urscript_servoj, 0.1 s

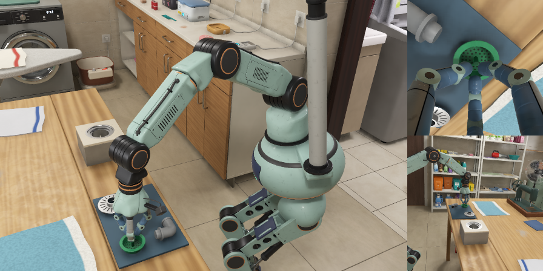R joints -43 46 70 -9 54 16, 438 435 57, 3 3 -100, 85 52 4, 10, tips 0 -13 147, 11 7 147, -11 6 146. Torso joints 197. Base. Camera 290 1215 831, -4 -86 -51, -100 3 3
servoj([-0.7546, 0.8113, 1.2174, -0.1565, 0.9407, 0.2814])
rq_move(238)
set_thumb([0.000, -0.013, 0.147])
set_index([0.011, 0.007, 0.147])
set_middle([-0.011, 0.006, 0.146])
set_torso([0.197])
set_base([0.000, 0.000, 0.0000])

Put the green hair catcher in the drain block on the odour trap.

servoj([-0.7530, 0.8688, 1.1362, -0.1502, 1.0073, 0.2732])
rq_move(237)
